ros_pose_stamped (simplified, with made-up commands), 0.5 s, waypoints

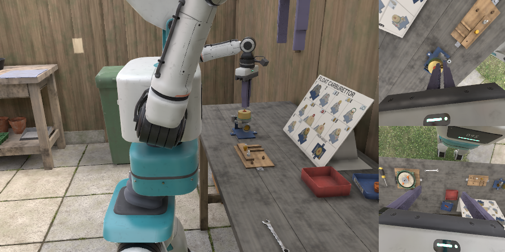R 360 -94 1342, 0 0 -100, 0 100 0, 128. L 368 494 1005, -1 -1 -100, -60 -80 1, 9. Base. Camera 107 -919 1437, 1 94 -35, 100 -2 -2
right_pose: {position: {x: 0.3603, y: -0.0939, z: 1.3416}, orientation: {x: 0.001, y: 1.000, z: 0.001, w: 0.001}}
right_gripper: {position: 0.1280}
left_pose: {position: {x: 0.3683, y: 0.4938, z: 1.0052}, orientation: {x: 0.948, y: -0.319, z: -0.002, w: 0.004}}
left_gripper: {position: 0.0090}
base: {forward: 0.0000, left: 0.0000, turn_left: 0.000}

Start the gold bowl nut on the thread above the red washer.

right_pose: {position: {x: 0.3604, y: -0.0939, z: 1.3416}, orientation: {x: 0.001, y: 1.000, z: 0.001, w: 0.001}}
left_pose: {position: {x: 0.3711, y: 0.5260, z: 0.9941}, orientation: {x: 0.961, y: -0.278, z: -0.004, w: -0.001}}
left_gripper: {position: 0.0003}
base: {forward: 0.0000, left: 0.0001, turn_left: 0.000}
